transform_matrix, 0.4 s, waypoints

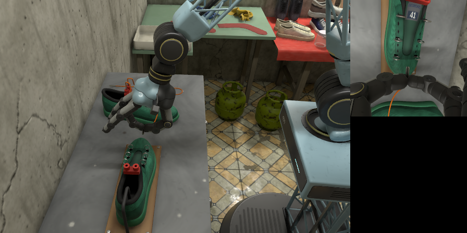R 633 111 132, 29 12 -95, 95 8 30, 0, tips 0 -14 157, 30 100 175, 0 7 159, -30 96 176. Camera 481 700 701, 7 -75 -65, -99 -10 1
matrix: -0.111 0.952 0.285 0.633 0.990 0.080 0.117 0.111 0.088 0.295 -0.951 0.132; gripper: 0.000; thumb: 0.000 -0.014 0.157; index: 0.030 0.100 0.175; middle: 0.000 0.007 0.159; ring: -0.030 0.096 0.176

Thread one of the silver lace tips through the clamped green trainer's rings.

matrix: -0.052 0.950 0.308 0.621 0.995 0.021 0.100 0.096 0.088 0.312 -0.946 0.082; thumb: 0.000 -0.010 0.155; middle: 0.000 0.001 0.155; ring: -0.030 0.095 0.176
